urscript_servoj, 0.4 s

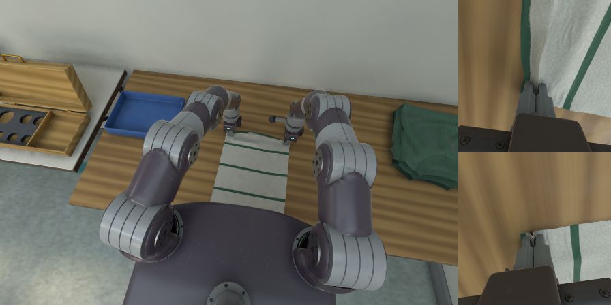R joints -2 76 16 55 0 33 93, 552 -174 14, 0 0 -100, -100 1 0, 6. L joints -12 78 22 38 0 41 -79, 564 80 14, 1 -1 -100, -100 1 -1, 6. Torso joints 823. Base. Head 8 62. Camera 8 9 880, 46 7 -88, 14 -99 0
servoj([-0.0304, 1.3214, 0.2810, 0.9563, -0.0001, 0.5794, 1.6159]) # right
rq_move(240) # right
servoj([-0.2103, 1.3567, 0.3880, 0.6710, 0.0077, 0.7157, -1.3807]) # left
rq_move(240) # left
set_torso([0.823])
set_base([0.000, 0.000, 0.0000])
set_head([0.1407, 1.0822])

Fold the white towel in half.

servoj([-0.0309, 1.2910, 0.2903, 0.9814, 0.0003, 0.5759, 1.6160]) # right
rq_move(254) # right
servoj([-0.2116, 1.3192, 0.4057, 0.6980, 0.0076, 0.7104, -1.3793]) # left
rq_move(255) # left
